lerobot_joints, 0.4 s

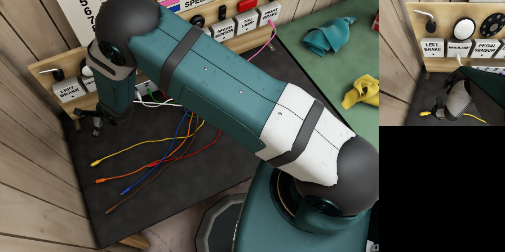R joints 9 66 98 -17 69, 652 -54 181, 35 51 -79, 45 -82 -34, 12, tips 17 28 107, 17 67 107, 6 43 74. Torso joints 935. Base. Camera 188 181 990, 21 -39 -90, -92 -39 -4
{"j1.pos": 8.8, "j2.pos": 65.7, "j3.pos": 97.7, "j4.pos": -17.2, "j5.pos": 68.7, "grip.pos": 13, "thumb_x.pos": 17.2, "thumb_y.pos": 27.8, "thumb_z.pos": 106.6, "index_x.pos": 17.5, "index_y.pos": 66.7, "index_z.pos": 107.4, "middle_x.pos": 6.2, "middle_y.pos": 43.3, "middle_z.pos": 74.1, "t1.pos": 935.0, "forward.pos": 0.0, "left.pos": 0.0, "turn_left.pos": 0.0}

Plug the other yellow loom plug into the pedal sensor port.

{"j1.pos": 6.1, "j2.pos": 72.5, "j3.pos": 94.7, "j4.pos": -26.4, "j5.pos": 53.8, "grip.pos": 13, "thumb_x.pos": 17.1, "thumb_y.pos": 28.0, "thumb_z.pos": 106.6, "index_x.pos": 17.7, "index_y.pos": 66.6, "index_z.pos": 107.2, "middle_x.pos": 6.2, "middle_y.pos": 43.3, "middle_z.pos": 74.2, "t1.pos": 935.0, "forward.pos": 0.2, "left.pos": -0.1, "turn_left.pos": 0.0}
